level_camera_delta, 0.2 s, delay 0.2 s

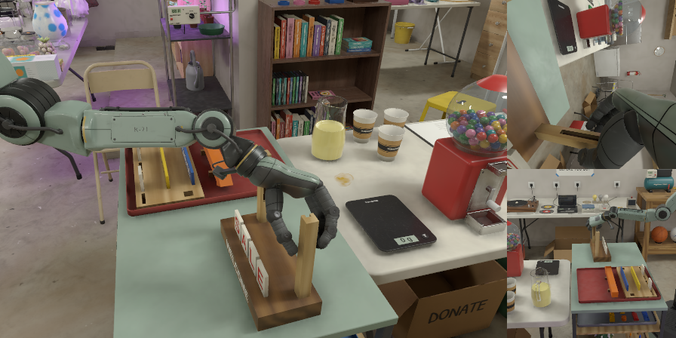R 99 485 543, 23 69 -68, 95 0 32, 35, tips 19 28 149, 27 83 150, 5 82 150, -16 77 146. Base. Camera 650, 0 52 85, 100 -1 0

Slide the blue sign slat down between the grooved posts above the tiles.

R500458500500500500502t500500500i500502500m500502500r500508500
